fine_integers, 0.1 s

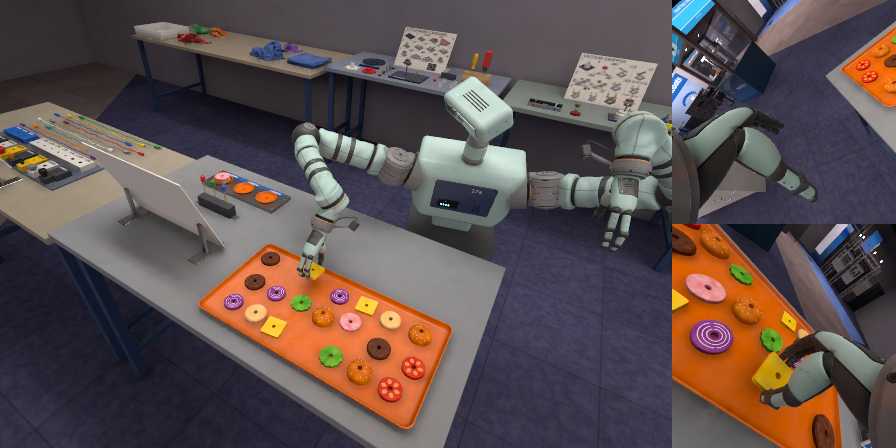R 517 -377 55, 1 0 -100, 95 -32 1, 47, tips 13 9 105, 18 69 106, 3 69 106. L 484 243 331, 0 0 -100, -100 0 0, 81, tips 13 10 103, 18 -89 104, 3 -90 105. Base. Camera 1221 -133 782, -77 -20 -61, -28 96 4
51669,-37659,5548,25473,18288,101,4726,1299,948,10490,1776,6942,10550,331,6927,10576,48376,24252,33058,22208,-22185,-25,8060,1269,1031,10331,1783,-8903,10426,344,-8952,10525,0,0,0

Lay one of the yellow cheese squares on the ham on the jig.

48938,-40746,7002,26759,16351,88,3256,1290,1295,10483,1775,6752,10549,332,6730,10563,48284,24251,33097,22216,-22193,-20,8060,1269,1031,10331,1783,-8903,10426,344,-8952,10525,-1,13,3
